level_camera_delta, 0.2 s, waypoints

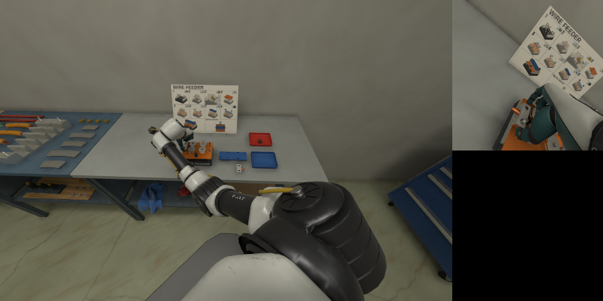R -223 579 577, -1 100 0, 3 0 100, 37, tips 15 12 125, 14 83 125, 6 45 63, -10 42 56, -22 42 51. Base. Head -43 47. Camera 675, 0 73 68, 100 0 0

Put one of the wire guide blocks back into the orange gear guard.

R510479500500499499503t500497500i500501500m500499506r500498506l500499503 B499500500 E501500
